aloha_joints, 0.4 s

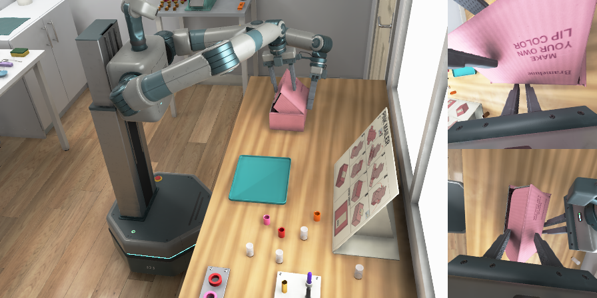R joints 118 8 -106 83 -70 80 -17, 644 37 150, 16 -1 -99, 99 -3 16, 65. L joints 93 16 -86 54 115 -85 36, 747 37 65, -13 -44 -89, 0 89 -45, 16. Torso joints 546. Base. Camera 787 -1622 1104, -20 77 -60, 98 19 -8
[1.620, 0.286, -1.495, 0.936, 2.002, -1.492, 0.627, 0.13, 2.056, 0.138, -1.846, 1.455, -1.230, 1.397, -0.298, 0.51, 0.546, 0.000, 0.000, 0.000]

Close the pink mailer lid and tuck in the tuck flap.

[1.622, 0.288, -1.492, 0.915, 2.006, -1.506, 0.609, 0.13, 1.996, 0.132, -1.869, 1.432, -1.192, 1.383, -0.326, 0.51, 0.546, 0.000, 0.000, 0.000]
